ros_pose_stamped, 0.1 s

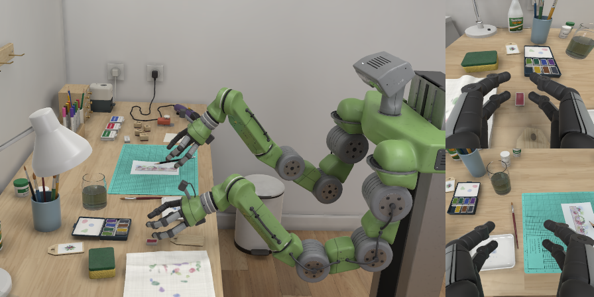R 669 -124 151, 67 0 -74, 0 -100 0, 78, tips 18 -47 147, 18 47 147, -18 47 147, -18 -47 146. L 712 172 63, 90 0 -44, 0 -100 0, 30, tips 18 23 146, 18 -23 147, -18 -23 147, -18 23 146. Camera 630 1473 811, -7 -93 -37, -100 5 5
right_pose: {position: {x: 0.6693, y: -0.1238, z: 0.1508}, orientation: {x: 0.933, y: 0.001, z: 0.360, w: 0.001}}
right_gripper: {position: 0.0783}
right_thumb: {thumb_x: 0.0184, thumb_y: -0.0473, thumb_z: 0.1466}
right_index: {index_x: 0.0184, index_y: 0.0470, index_z: 0.1468}
right_middle: {middle_x: -0.0184, middle_y: 0.0475, middle_z: 0.1467}
right_ring: {ring_x: -0.0184, ring_y: -0.0472, ring_z: 0.1464}
left_pose: {position: {x: 0.7123, y: 0.1715, z: 0.0628}, orientation: {x: 0.848, y: -0.002, z: 0.530, w: 0.001}}
left_gripper: {position: 0.0296}
left_thumb: {thumb_x: 0.0184, thumb_y: 0.0229, thumb_z: 0.1465}
left_index: {index_x: 0.0184, index_y: -0.0226, index_z: 0.1467}
left_middle: {middle_x: -0.0184, middle_y: -0.0233, middle_z: 0.1466}
left_ring: {ring_x: -0.0184, ring_y: 0.0233, ring_z: 0.1463}

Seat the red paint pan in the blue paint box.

right_pose: {position: {x: 0.6694, y: -0.1239, z: 0.1509}, orientation: {x: 0.933, y: 0.001, z: 0.360, w: 0.001}}
right_gripper: {position: 0.0785}
right_thumb: {thumb_x: 0.0184, thumb_y: -0.0471, thumb_z: 0.1466}
right_index: {index_x: 0.0184, index_y: 0.0474, index_z: 0.1469}
right_middle: {middle_x: -0.0184, middle_y: 0.0471, middle_z: 0.1465}
right_ring: {ring_x: -0.0184, ring_y: -0.0476, ring_z: 0.1464}
left_pose: {position: {x: 0.7125, y: 0.1715, z: 0.0589}, orientation: {x: 0.849, y: -0.002, z: 0.529, w: 0.001}}
left_gripper: {position: 0.0291}
left_thumb: {thumb_x: 0.0184, thumb_y: 0.0220, thumb_z: 0.1465}
left_index: {index_x: 0.0184, index_y: -0.0218, index_z: 0.1467}
left_middle: {middle_x: -0.0184, middle_y: -0.0222, middle_z: 0.1467}
left_ring: {ring_x: -0.0184, ring_y: 0.0224, ring_z: 0.1463}
